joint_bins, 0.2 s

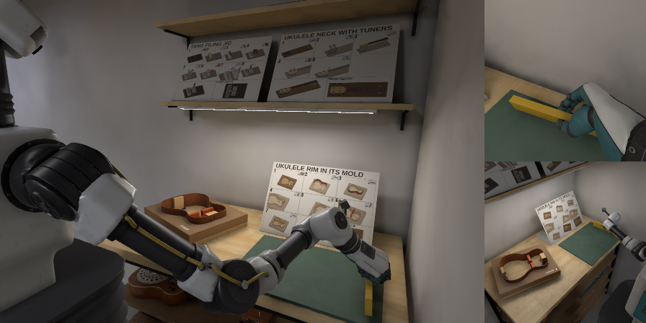R joints 29 35 66 -2 -68 89, 542 -618 939, 43 0 -90, 0 -100 0, 12, tips 14 30 125, 24 55 126, 6 57 125, -10 40 62, -21 40 56. Torso joints 393. Base. Camera -253 -627 1414, 87 45 -21, 46 -89 0

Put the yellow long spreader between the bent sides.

133 134 143 134 110 123 0 128 128 128 128 128 128 128 128 128 128 128 127 127 128 128 128 128 128 128
